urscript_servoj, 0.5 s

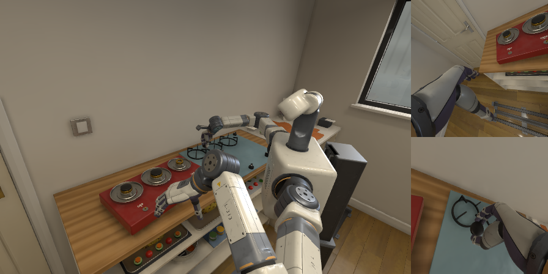R joints 79 79 -79 118 51 -94 94, 486 -448 133, 0 0 -100, 55 -84 0, 33, tips 16 22 124, 24 69 125, 6 70 125, -11 43 56, -22 41 51. L joints 104 82 -69 136 87 -91 53, 399 300 292, 0 0 -100, -100 0 0, 96, tips 15 12 123, 21 -106 124, 4 -106 125, -13 -107 122, -28 -104 102. Torso joints 693. Base. Camera 255 729 754, 18 -89 -42, -97 -22 6
servoj([1.3871, 1.3742, -1.3856, 2.0576, 0.8985, -1.6489, 1.6374]) # right
rq_move(168) # right
set_thumb([0.016, 0.022, 0.124]) # right
set_index([0.024, 0.069, 0.125]) # right
set_middle([0.006, 0.070, 0.125]) # right
set_ring([-0.011, 0.043, 0.056]) # right
set_little([-0.022, 0.041, 0.051]) # right
servoj([1.8215, 1.4314, -1.2054, 2.3679, 1.5142, -1.5918, 0.9272]) # left
rq_move(0) # left
set_thumb([0.015, 0.012, 0.123]) # left
set_index([0.021, -0.106, 0.124]) # left
set_middle([0.004, -0.106, 0.125]) # left
set_ring([-0.013, -0.107, 0.122]) # left
set_little([-0.028, -0.104, 0.102]) # left
set_torso([0.693])
set_base([0.000, 0.000, 0.0000])

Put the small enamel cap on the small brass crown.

servoj([1.4690, 1.0073, -1.4275, 1.9284, 0.9143, -1.8299, 1.7991]) # right
rq_move(208) # right
set_thumb([0.017, 0.039, 0.120]) # right
set_index([0.023, 0.060, 0.123]) # right
set_middle([0.006, 0.061, 0.122]) # right
set_little([-0.021, 0.041, 0.052]) # right
servoj([1.8229, 1.4318, -1.2040, 2.3665, 1.5166, -1.5925, 0.9261]) # left
set_torso([0.692])
